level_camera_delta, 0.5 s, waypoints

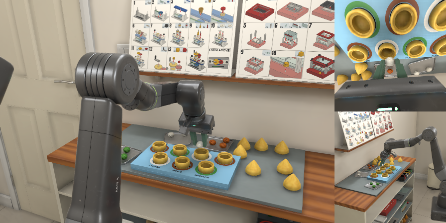R 98 479 952, 15 93 34, -91 0 41, 26. Base. Camera 1385, -1 35 94, 100 4 0

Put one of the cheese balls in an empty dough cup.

R504506491499500500499 B500500500
